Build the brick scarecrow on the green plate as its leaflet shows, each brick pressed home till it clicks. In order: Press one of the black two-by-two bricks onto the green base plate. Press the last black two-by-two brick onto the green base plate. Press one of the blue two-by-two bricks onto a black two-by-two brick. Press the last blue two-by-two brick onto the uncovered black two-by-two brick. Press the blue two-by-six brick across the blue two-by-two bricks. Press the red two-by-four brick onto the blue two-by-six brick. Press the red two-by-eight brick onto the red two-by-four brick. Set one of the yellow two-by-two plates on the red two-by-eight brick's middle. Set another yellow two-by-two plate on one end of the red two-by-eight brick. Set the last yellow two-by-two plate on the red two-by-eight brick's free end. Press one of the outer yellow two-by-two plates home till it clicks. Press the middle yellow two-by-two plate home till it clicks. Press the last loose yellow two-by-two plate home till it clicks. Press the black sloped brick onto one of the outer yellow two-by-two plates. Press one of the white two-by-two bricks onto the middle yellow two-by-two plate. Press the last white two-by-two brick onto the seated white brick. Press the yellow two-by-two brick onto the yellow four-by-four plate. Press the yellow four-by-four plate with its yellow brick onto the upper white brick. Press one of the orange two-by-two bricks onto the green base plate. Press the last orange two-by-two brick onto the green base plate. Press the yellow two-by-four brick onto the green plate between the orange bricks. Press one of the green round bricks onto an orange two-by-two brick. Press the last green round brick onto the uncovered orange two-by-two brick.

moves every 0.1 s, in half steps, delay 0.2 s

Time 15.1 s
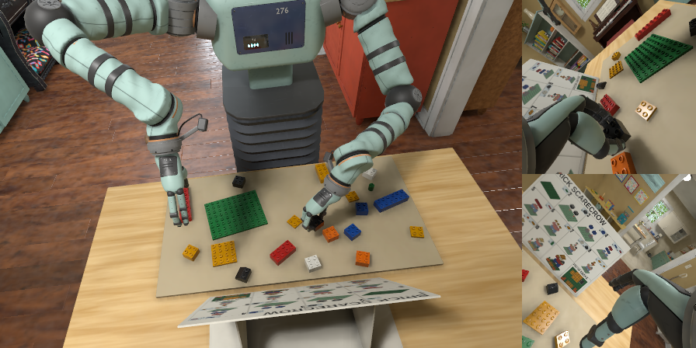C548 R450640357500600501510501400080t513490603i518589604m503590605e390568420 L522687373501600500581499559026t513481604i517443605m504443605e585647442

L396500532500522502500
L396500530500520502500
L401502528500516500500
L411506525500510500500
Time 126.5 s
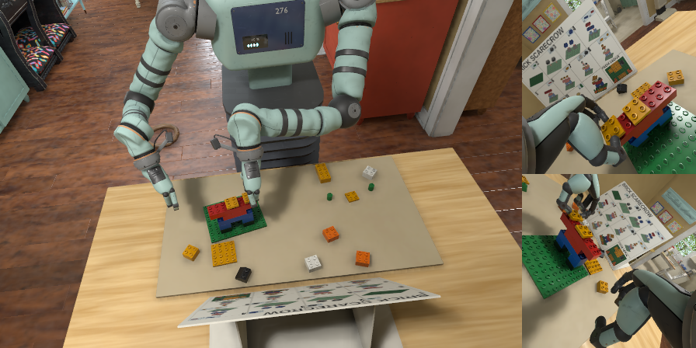C548 R429675385500600500551500414028t513511591i513567591m505537562e392654469 L480674385486599508471488595016t514481591i514441591m505462554e546646433

L504498500
L506498503
L502498504
L500498504
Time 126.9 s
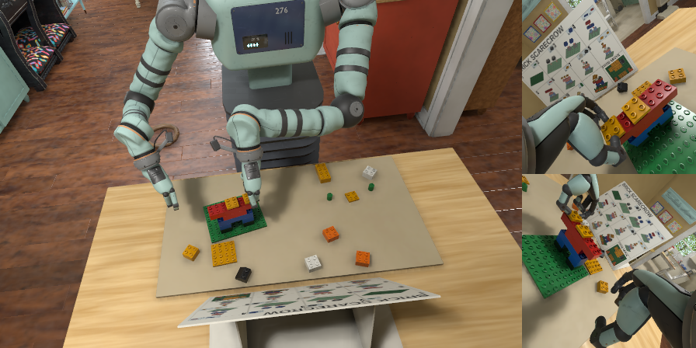C548 R429675385500600500551500414028t513511591i513567591m505537562e392654469 L481675385487599509469488594016t514481591i514441591m505462554e547644431

L500498502
L500498500
L500500500
L502502502
hold
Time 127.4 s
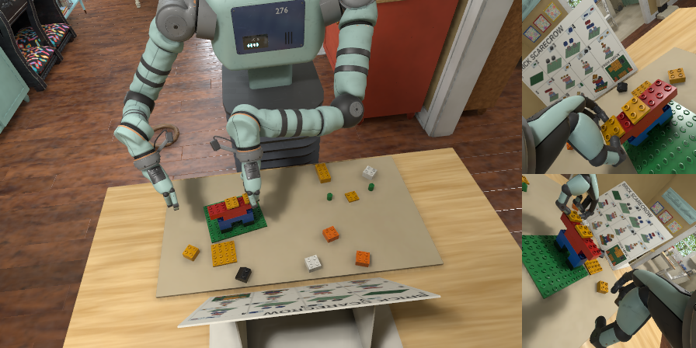C548 R429675385500600500551500414028t513511591i513567591m505537562e392654469 L480675385487599509469488594016t514481591i514441591m505462554e547644431

hold
R510494503t500502500i499499500 L502498502t500497499i501503499
R516494504500502500500i500498500 L502496502t500499500i500501500
R518494502i500499500 Lt500501500i500499500
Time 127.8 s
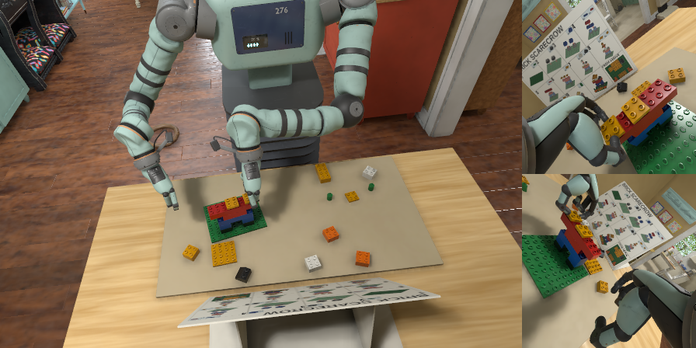C548 R428675385500600500551500414028t513511591i513567591m505537562e392654469 L480675385487599508470488594016t514481590i514441591m505462554e547644431

R520492502500502500500t500502500i500498500 Lt500502500
R518492504500504500500t500501500i500500501 L502494502t500503500i500498500
R518494506 L502488502t500503500i500497500
R524492504500502500500i500501500 L506470501498502500500t499505500i499494500m500500501
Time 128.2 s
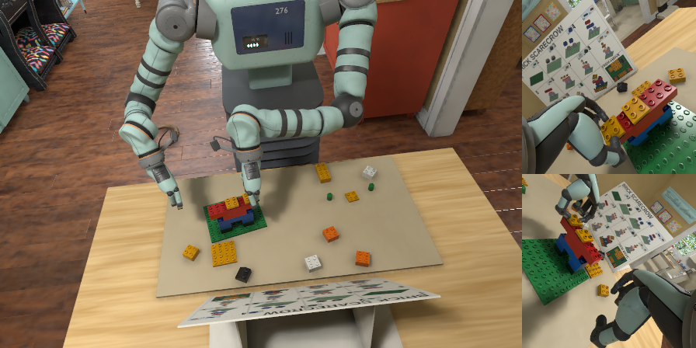C548 R432674385500600500550500413026t513513591i513566591m505537562e393655468 L480675385487599509469488594017t514481590i514440591m505462554e547644431

R528492505500504500500 L512456499498508500500t498505500i499494500m500501504
R530492505500504500500 L525464494496518500500t499504500m500500505
R532490503500504500500 L535480489494530499500m500500505
R532490503500504500500e521512490 L541494488494534501500m500500504
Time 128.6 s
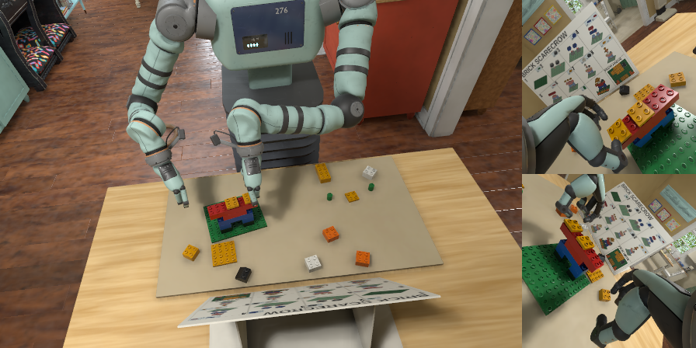C548 R437673386500600500547500412025t513514591i513566592m505537562e395656467 L481670384488599508472489595026t513487590i513434591m505463556e547644431

R534490505500504500500 L544500486496534502500
R532490505498506500500 L544500486496536500500
R532492505 L544500486494536499500m500500501e569480495
R532492505500504500500 L543502488494536499500e566480499
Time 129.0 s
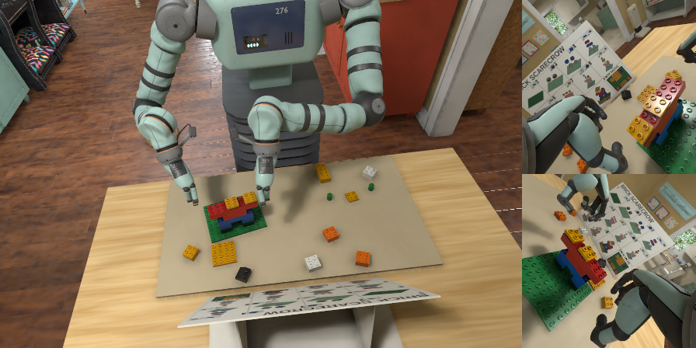C548 R443672386500600500544500410025t513514591i513566591m505537562e399658464 L490668381489599507496493600028t513489590i513433591m505463561e562641428

R534492505500504500500 L541502488496536500500
R534490503500504500500 L544502486496534500500
R534492503500504500500 L544502486496536500500
R534492505500504500500 L544502486496536500500
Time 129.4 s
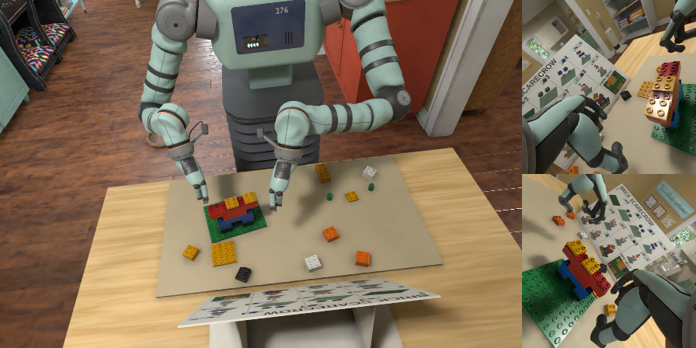C548 R450671387500600500541500409025t513514591i513566591m505537562e404660462 L499669378492600505524497597028t513489590i513433591m505463562e576637428

R538490506500504500500 L544502486496534500500
R565492511500506500500 L542502486496536500500
R593492515500508500500 L542502486496536500500
R607494517500506500500 L544500486496536498500
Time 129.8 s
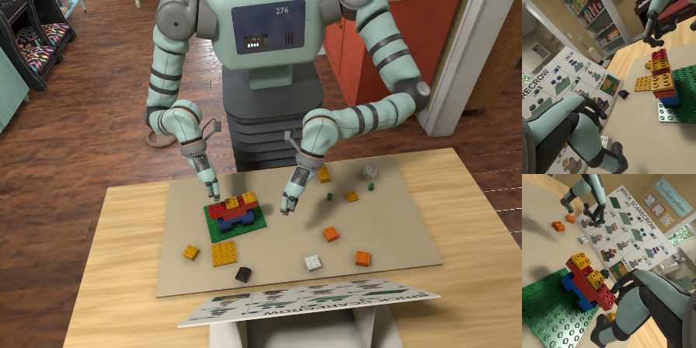C548 R458669388500600500538500407025t513514591i513566591m505537562e409662459 L509670374494600504549500587028t513489590i513433591m505463562e587634430

R609498519500504500500 L543502488496536498500
R606504521e555500469 L541502488496536498500
R606508523e527486448 L541502488498536498500
R602514524500496498500e518476438 L540502486498536498500
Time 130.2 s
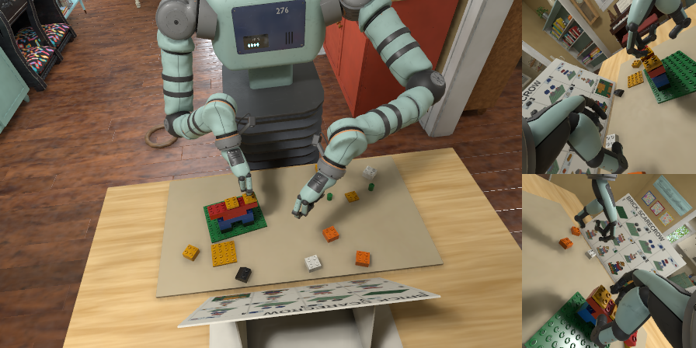C548 R481669391500600500533500406025t513513591i513566591m505537562e427665454 L518671371496600502572501570028t513489590i513433591m505463562e594629431

R600520526500494498500e521472434 L538502486496536498500
R600522526500494498500e532470437 L537502488496534496500
R600524524500494498500e553478457 L537502490498530496500
R600524522e568484479 L527506493498522498500
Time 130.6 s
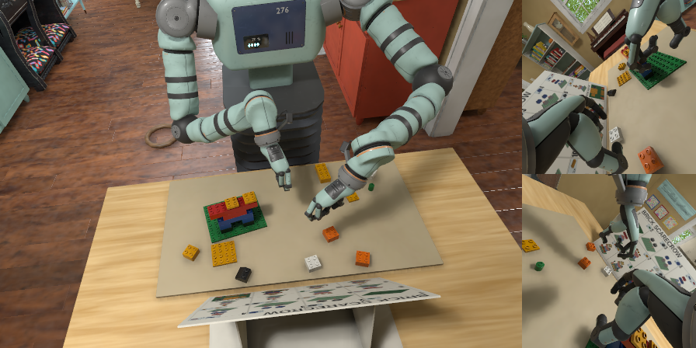C548 R504673396499600500535500406025t513513591i513566591m505537562e433661442 L528672367498600501588501547028t513489590i513433591m505463562e597626431

R600526520e575486489 L514512497498514500500
R601528518500500498500e577480490
R599532514500504498500e577464474 L500500502500502498500
R594534507500510496500e576446459
